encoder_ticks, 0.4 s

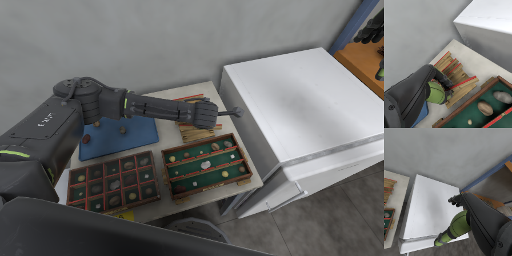R joints 95 58 -59 112 -104 98 -131, 471 -261 442, 0 0 -100, 100 0 0, 96, tips 15 -12 123, 21 106 124, 4 106 125, -13 107 122, -28 104 102. L joints 67 22 -96 99 30 -87 104, 490 62 83, 0 0 -100, -94 -33 0, 0, tips 15 -37 124, 25 -51 126, 6 -54 125, -10 -41 60, -22 -41 54. Torso joints 462. Base. Head 12 56. Camera 93 13 659, 54 11 -83, 20 -98 0
3125,2709,1372,3325,860,3166,554,96,15,-12,123,21,106,124,4,106,125,-13,107,122,-28,104,102,2815,2301,953,3174,2392,1059,3228,0,15,-37,124,25,-51,126,6,-54,125,-10,-41,60,-22,-41,54,462,0,0,2048,2181,2687

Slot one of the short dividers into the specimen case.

3124,2709,1372,3325,859,3165,553,96,15,-12,123,21,106,124,4,106,125,-13,107,122,-28,104,102,2840,2324,921,3235,2385,1154,3119,0,15,-44,122,22,-47,124,6,-52,124,-10,-41,60,-21,-40,55,463,0,0,2048,2181,2687
